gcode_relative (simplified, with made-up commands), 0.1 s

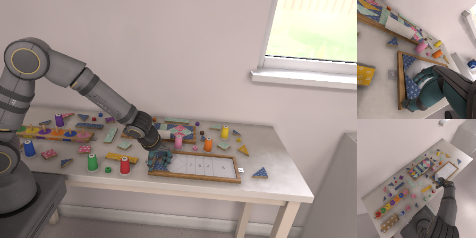R 252 -396 23, -7 9 -99, 70 -71 -11, 47, tips 12 9 105, 20 69 105, 5 69 106. Base. Camera -437 -468 567, 89 1 -46, 5 -100 7

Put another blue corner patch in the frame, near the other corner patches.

G91 G1 X-1.0 Y1.1 Z-0.1 A-0.2 B0.0 C0.0 S47.8
